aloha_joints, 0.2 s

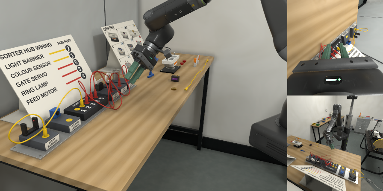R joints -34 43 74 51 52 -14, 510 412 151, -7 68 -73, -29 68 67, 28. Torso joints 460. Base. Camera -293 855 465, 78 -49 -39, -53 -85 0
[-0.585, 0.748, 1.300, 0.887, 0.903, -0.239, 0.25, 0.460, 0.000, 0.000, 0.000]

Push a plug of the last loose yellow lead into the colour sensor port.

[-0.466, 0.747, 1.301, 0.851, 1.038, -0.076, 0.25, 0.460, 0.000, 0.000, 0.000]
